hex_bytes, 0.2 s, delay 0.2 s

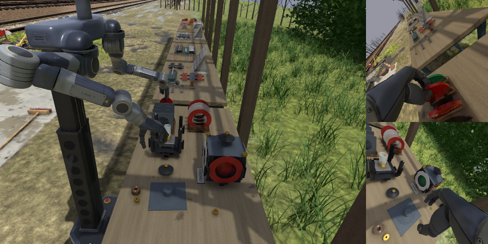R -98 540 785, 0 100 -1, 88 0 48, 58, tips 15 10 124, 24 83 125, 6 83 125, -10 40 66, -21 39 59. L -96 724 1668, 0 100 4, -2 4 -100, 1, tips 16 -40 124, 24 -56 125, 7 -56 125, -10 -42 56, -22 -42 51. Base. Camera 841, 2 48 87, 100 -5 0

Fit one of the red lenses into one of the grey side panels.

8008008008008008006778008008008008008008008008008008008008008008007FD7F6606800800800FFF800800800800800800800800800800800800800800800800800800
